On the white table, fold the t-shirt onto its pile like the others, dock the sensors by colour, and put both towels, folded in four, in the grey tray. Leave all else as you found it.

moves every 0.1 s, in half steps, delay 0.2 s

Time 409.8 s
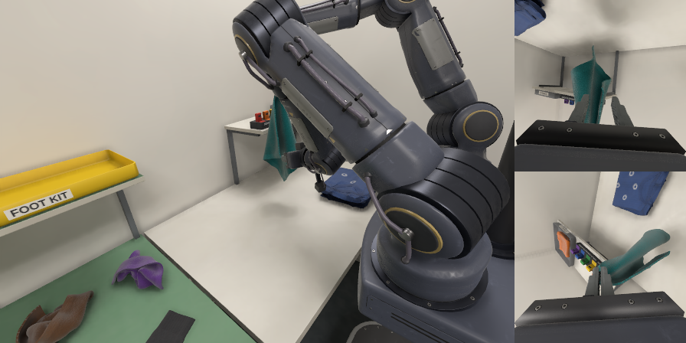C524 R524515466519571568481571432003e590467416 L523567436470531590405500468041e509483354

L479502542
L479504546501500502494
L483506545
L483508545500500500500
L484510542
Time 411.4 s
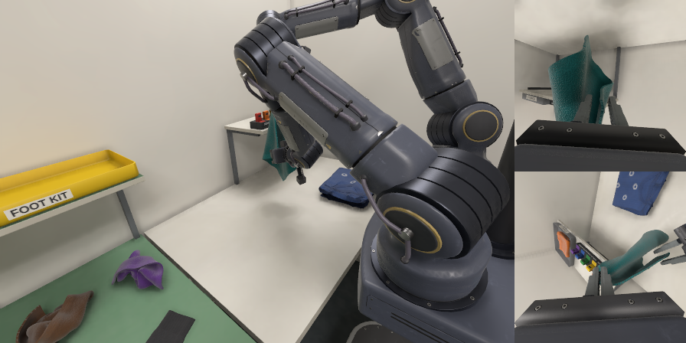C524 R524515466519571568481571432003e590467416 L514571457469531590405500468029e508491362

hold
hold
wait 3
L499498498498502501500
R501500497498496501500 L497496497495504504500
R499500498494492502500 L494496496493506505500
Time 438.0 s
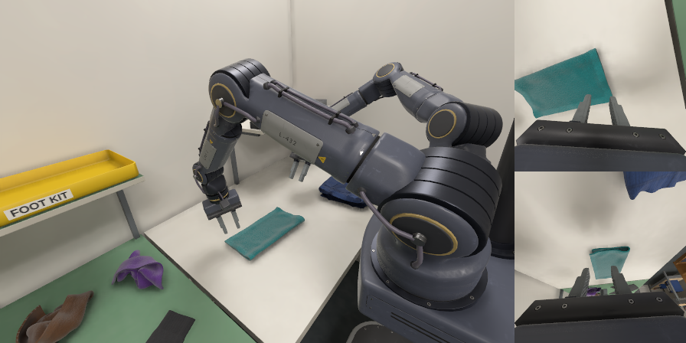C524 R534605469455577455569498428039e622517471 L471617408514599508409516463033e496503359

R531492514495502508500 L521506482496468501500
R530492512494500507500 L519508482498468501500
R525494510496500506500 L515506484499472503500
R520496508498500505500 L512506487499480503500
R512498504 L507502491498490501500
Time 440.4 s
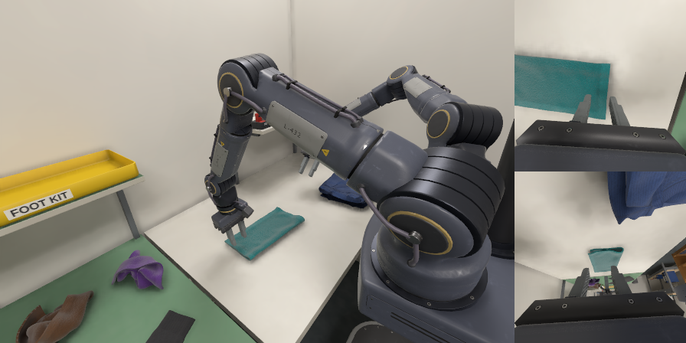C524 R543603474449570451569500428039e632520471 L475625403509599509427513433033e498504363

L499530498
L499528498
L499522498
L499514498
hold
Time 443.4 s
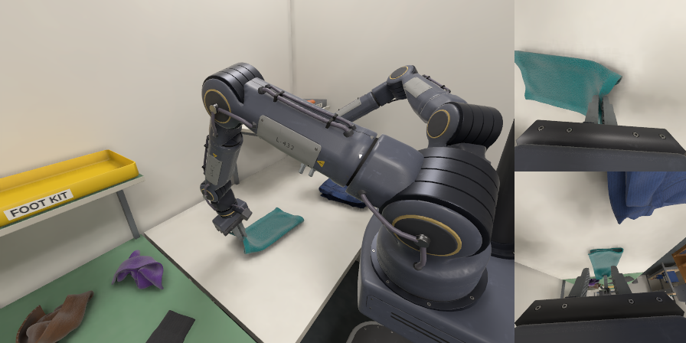C524 R543603473449570451569500428039e632520471 L479623408519596518429527434006e494504357

L513480512
L508490504498500501500
hold
hold
hold
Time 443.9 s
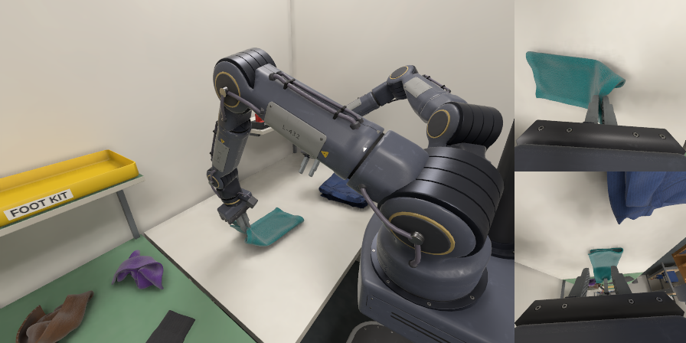C524 R543603473449570451569500428039e632520471 L482619411518597516429524434006e498500359

hold
R502498499 L505494502501500502500
R504496500 L509490507499500503500
R508494505 L518482513496500506500
R512494508501500497500 L522476519492500507500
R515492511 L531470525491500510500
R515490511 L535470530490500512500
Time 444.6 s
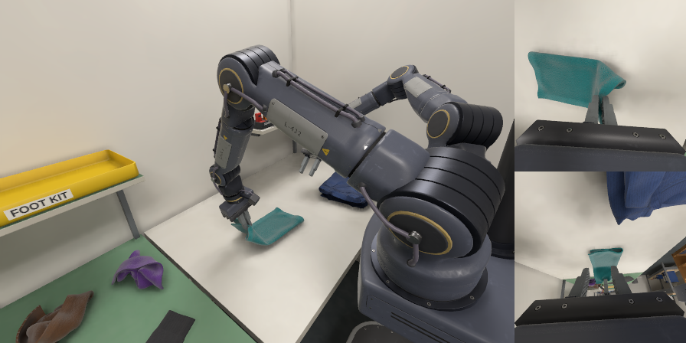C524 R544602474449571451569500428039e633519471 L484616413515598514428521433006e502497363

R516490513502500499500 L535474532490500512500
R516490513 L535482532490500512490
R516490513 L537488531490500512500
R518490513502500499500 L537494531488500513500
R518492513 L537500531486500514500
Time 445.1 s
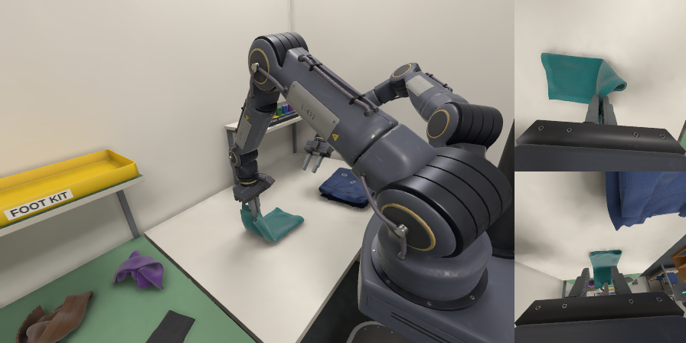C524 R548600478450572452569500428039e635518470 L493610421505600505427507432006e518494373

R518492513501500497500 L537504531487500516500
R516490513501500497500 L538508533485500516500
R516490513 L538512533485500516500
R516490513502500499500 L538516533485500518500
R517490511502500499500 L536516529485500518500
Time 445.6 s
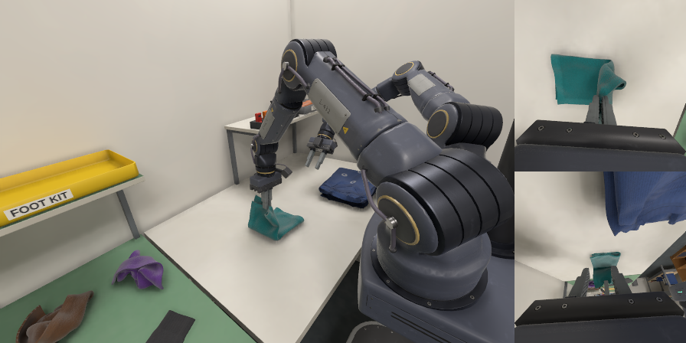C524 R552598482451573453569500428039e636516470 L503611430492599493427489432005e534499385

R514490510 L534518528485500516500
R512492508501500497500 L534522528487500516500
R509494507 L532528529487500516500
L531530525488500513500
R502498499 L530534523488500513500
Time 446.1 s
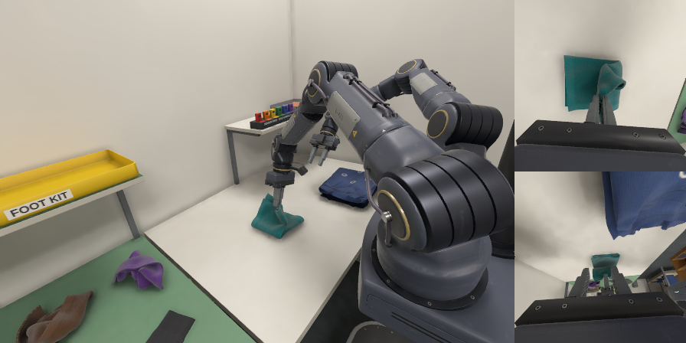C524 R556597486452574453569500428039e638515469 L512617439477595479431468435004e548513394

R501498497 L527534522488500513500
L524534519490500512500
L519530516493500509500
L514524510494500507500
L508514505
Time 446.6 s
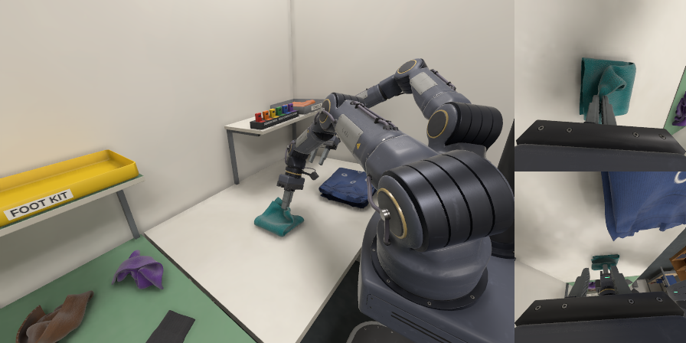C524 R556597486452574453569500428039e638515469 L519625445468590470434456439004e554532398

L503504501499500503500
L501500497
hold
hold
L499498498500500500513
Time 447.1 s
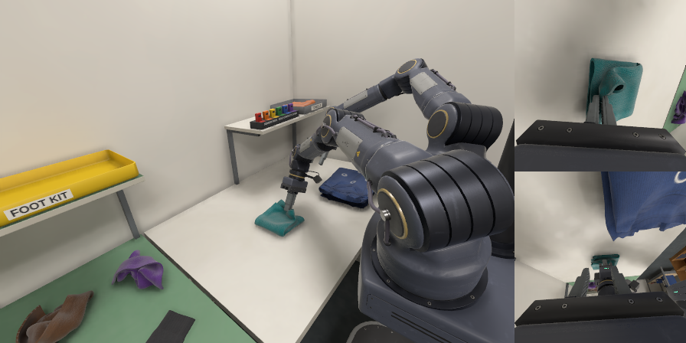C524 R556597486452574453569500428039e638515469 L520628446466588468436453440004e555537399

hold
hold
hold
L501498497500500500513
L504498500502500499500
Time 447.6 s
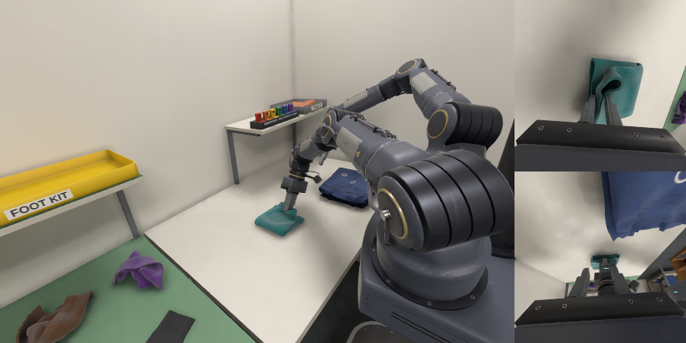C524 R556597486452574453569500428039e638515469 L520628446466588468436453440017e554537399

L508500505503500497505
L512500510506500493500
L515498511507500491500
L511496507506500493500
hold
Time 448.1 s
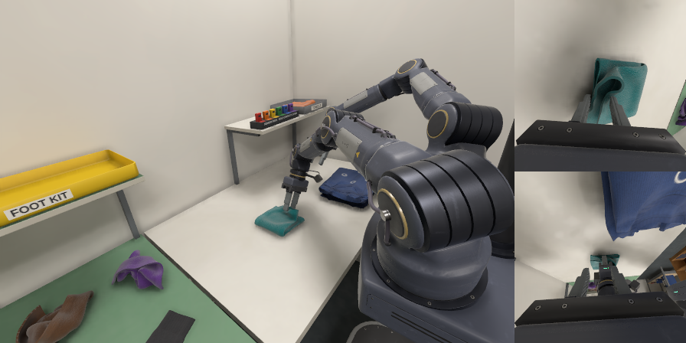C524 R556597486452574453569500428039e638515469 L523628449470591471433458438035e554536399

hold
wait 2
L508498505505500496500
L518498513510500492500
L522496518511500489500
L522494519511500489500
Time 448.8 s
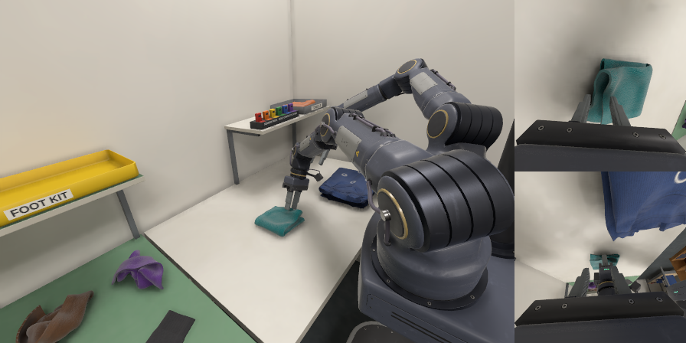C524 R556597486452574453569500428039e638515469 L525629451473593475432463437035e554535399

L522490518508500488500
L520484514510500488500
L514470510512500487500
L508458504512500487500
L501460497509500490500
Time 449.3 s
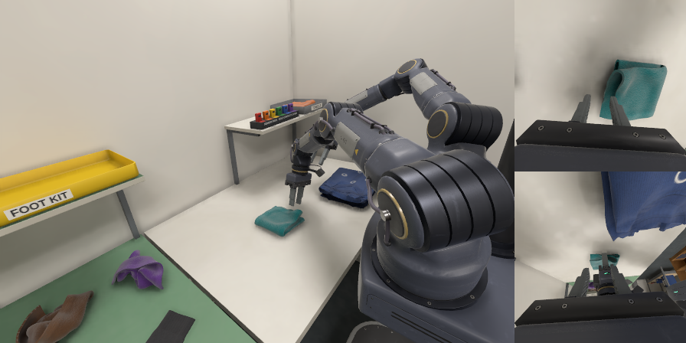C524 R556597486452574453569499428039e638515469 L530625455482597484429476434035e552529398

L495468491508500493500
L487462483509500490500e486444484
L478448476510500488500
L471448468511502489500
L467454463512506493500
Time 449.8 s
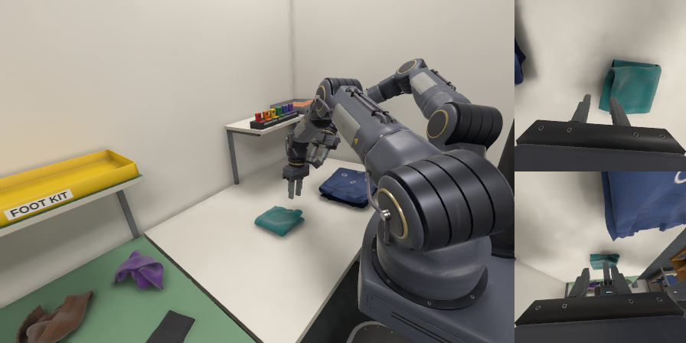C524 R556597486452574453569499428039e638515469 L528615453492599492427488432035e548513394

L464458456511508496500
L464462449510508498503
L460470444508508499500
L462478444508508499500
L470484454506506500500
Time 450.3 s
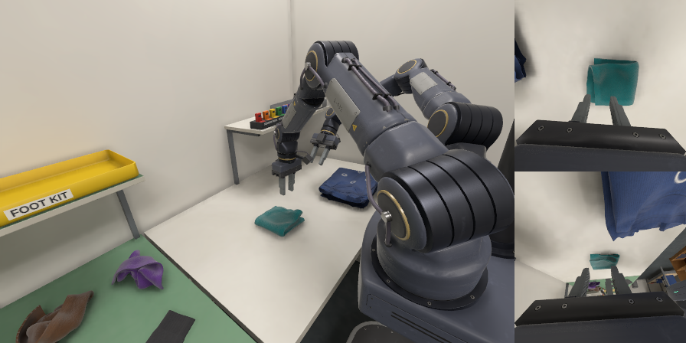C524 R556597486452574453569500428039e638515469 L518605442495600502423498436035e540495384

L482490468
L492496484500502500500
hold
hold
hold
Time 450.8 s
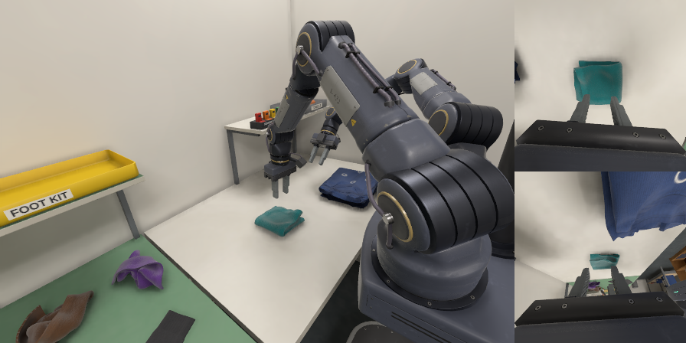C524 R556597486452574453569499428039e638515469 L514603435496600505421500439038e536490379

R499496496502502499500 L495498491
R495496493502506499500 L487496483503502501500
R493494488503512497500 L476494470503506501500
R491494486502520495500 L469492456503508501500
R487494481504524492500 L461490446504510500500
R483494478504526492500 L454488438505510502500
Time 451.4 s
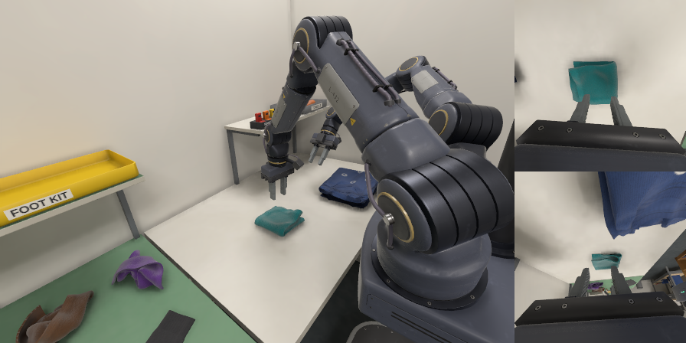C524 R555596485450576458563499422039e639512468 L510602430495600507419500442038e533487375

R480494475505528492500 L450488435505512502500
R480496475504528492503 L450490435503512501500
R479496474504528492500 L453490436503512501500
R478496474504528492500 L454490438503512503500
R475496473505528492500 L450488435505512502500
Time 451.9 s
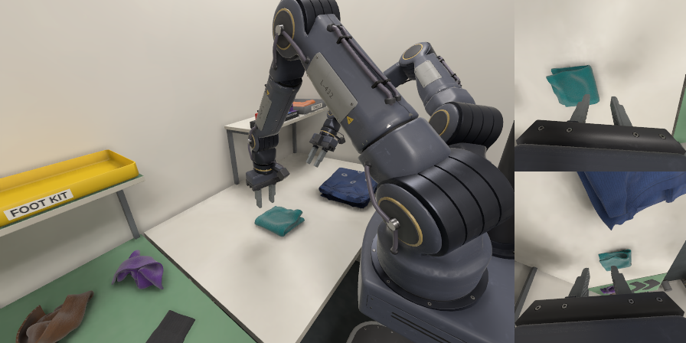C524 R550595479447581474542498409039e637502464 L497600415495599511413501450038e523481364

R474498471505526492500 L451488437504510500500
R474498469505528492500 L450488435504510500500
R474498469504528492500 L451488437503512503500
R472498470504528492500 L452490435503512503500
R472500470504528492500 L454490438505512502500
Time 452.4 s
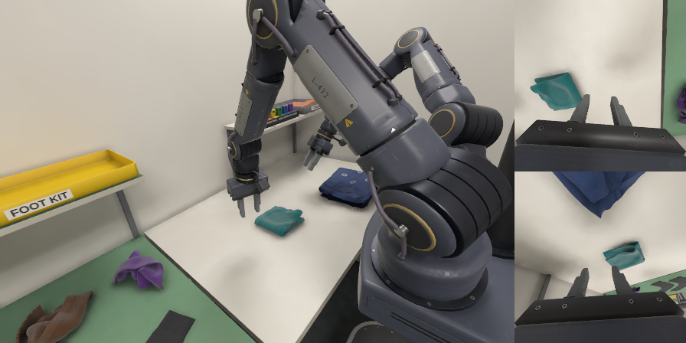C524 R543595472449585490518500402042e627491458 L485597398495599515409501460038e513477349

R469500469505528492500 L451488437505512502500
R469502469505526490500 L451488437503512501500
R468502467505528490500 L453488436503510501500
R468504465504528492500 L454490438505510502500
R465506464504528492500 L453488436505512502500
